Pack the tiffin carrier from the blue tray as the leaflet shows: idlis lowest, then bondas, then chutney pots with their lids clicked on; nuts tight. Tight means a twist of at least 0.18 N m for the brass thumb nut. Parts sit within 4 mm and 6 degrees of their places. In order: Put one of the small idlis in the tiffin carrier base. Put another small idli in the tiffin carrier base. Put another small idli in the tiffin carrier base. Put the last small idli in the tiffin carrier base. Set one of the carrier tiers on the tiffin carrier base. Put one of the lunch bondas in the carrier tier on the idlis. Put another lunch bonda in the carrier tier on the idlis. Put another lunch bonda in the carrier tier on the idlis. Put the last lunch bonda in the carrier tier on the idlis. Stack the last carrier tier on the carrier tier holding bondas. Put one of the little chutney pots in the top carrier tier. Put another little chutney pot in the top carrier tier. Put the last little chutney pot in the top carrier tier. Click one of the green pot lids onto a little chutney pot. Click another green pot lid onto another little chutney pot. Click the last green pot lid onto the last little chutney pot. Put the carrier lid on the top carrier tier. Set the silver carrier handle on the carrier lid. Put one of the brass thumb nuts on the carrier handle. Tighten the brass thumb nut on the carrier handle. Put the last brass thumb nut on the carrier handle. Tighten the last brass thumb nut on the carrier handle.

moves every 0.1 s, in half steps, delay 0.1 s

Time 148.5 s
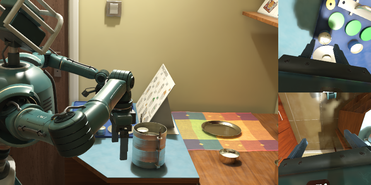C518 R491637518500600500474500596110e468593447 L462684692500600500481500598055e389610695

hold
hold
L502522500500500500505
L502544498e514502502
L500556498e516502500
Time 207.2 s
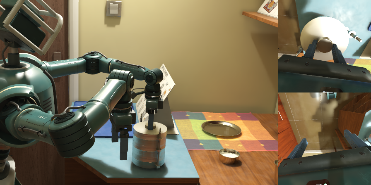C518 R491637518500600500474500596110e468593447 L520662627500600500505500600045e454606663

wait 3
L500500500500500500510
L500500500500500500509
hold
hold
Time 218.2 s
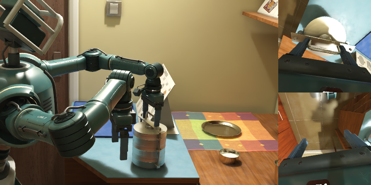C518 R491637518500600500474500596110e468593447 L519657627500600499454501589090e453603663

hold
hold
L500502500500500500510
L500502500500500500509
hold
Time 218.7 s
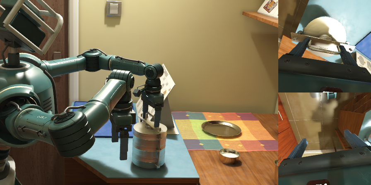C518 R491637518500600500474500596110e468593447 L519657627500600500454500589099e453603663

hold
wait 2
R498506532511506505460 L500476500
R494514569523514509460 L498450500
R487518606536524516460 L489424507e489458505
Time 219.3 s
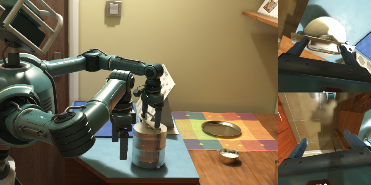C518 R491638522498600505477494597099e471593449 L519654627500600499454501589099e453601663

R482516631545530523460 L474418519500498500500
R475508646550536530460e541504537 L446448539
R474500648551540538460e539508538 L424494557500496500500
R474490648550544544460e541518541 L415522565500496500500
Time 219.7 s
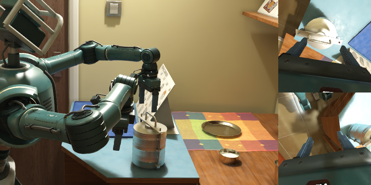C518 R486641550484591538503462593063e479594457 L511641633500600500453501589099e444595672

R473482646549546553467e542524543 L413534565500496500500
R477472640547548559500e540526546 L415540563500496502500
R484466633546548563500e536528544 L415544563500496502500
R491460622542548567500e534534546 L417544560500496502500
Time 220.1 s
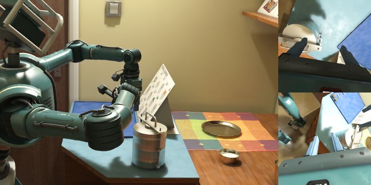C518 R480637580472564571550447568028e487599468 L492648646501600500451501587099e425600686

R499460609539548570500e532540545 L415544561500496502500
R510458598537546572500e528538549 L415542563500496500500
R519464588537544574500e524538549 L415542563500496500500
R527470575533544577500 L417544562500494502500e396526521
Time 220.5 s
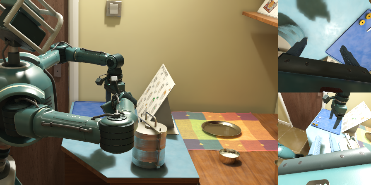C518 R480628602476529593590471532026e493606478 L474658659501600500448501585099e404606694

R536474566531544577500 L419542560
R541480555531542577500e513566545 L417542560500496500500
R546496547532542579500 L415546561500496502500
R549504536531540577500 L419542560500496500500
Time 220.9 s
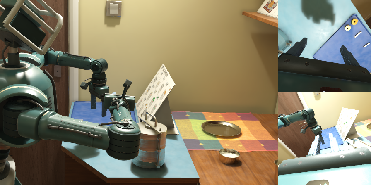C518 R487624616499500600597523501026e496619488 L456667672501600500445501584099e381610694

R551514526529540577500 L422540558500496500500
R550526516529542577500 L434540550
R550538510529544575500 L448540538502498502500
R546552500529546575500 L467534524502498502500
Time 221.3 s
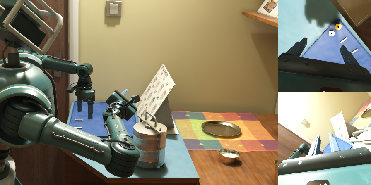C518 R498628622533489594567573486026e493639498 L441676683501600500443501582099e365611690

R539560491529546573500e460590549 L483524512
R530572482529548571500 L495512505
R521576477528550567500 L498504502
R511562478520540550500
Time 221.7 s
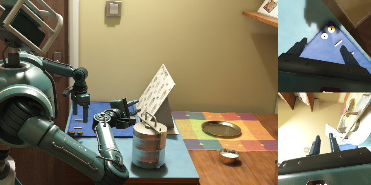C518 R506641620566499575514598489026e482659508 L437680685500600501443500582099e363611690

R504540483512524529500
R501520492506512513500
R500506498
hold
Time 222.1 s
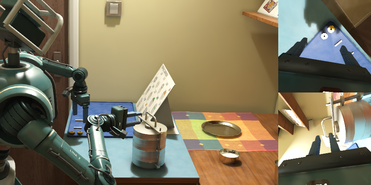C518 R507649617577508564492600496026e477664511 L437680686500600501443500582099e363611690

hold
R504500503 L500520500500500500460
R509500509 L500542500500500500460
R516500514 L498558502500500500460
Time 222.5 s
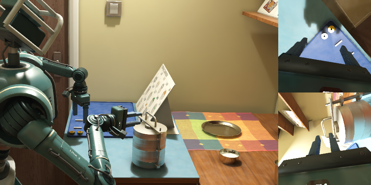C518 R507649618577508564493600496026e478663511 L437683686500600501443500582093e364611690

R520502518 L498562502500500500460
R521502520 L498554500500500500460
R521502520 L500542498500500498464
R522502517 L500528500
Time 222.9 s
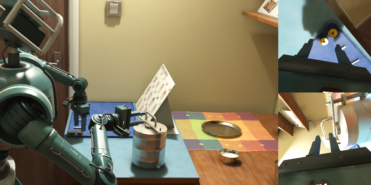C518 R511649622577508564493600496026e478662514 L437695686500600501443500582057e368611691

R520502518 L498520500
R521502520 L497512504
R522502519 L495506509
R522502517e510486515 L495504509
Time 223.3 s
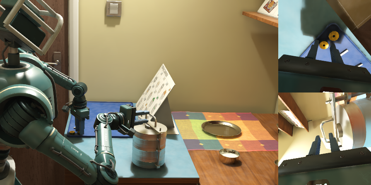C518 R516649626577508564493600496026e479661518 L436699686501600501443500582035e368611691

R520500518 L498506504
R514500514 L500508500
R509502509 L500508498
hold
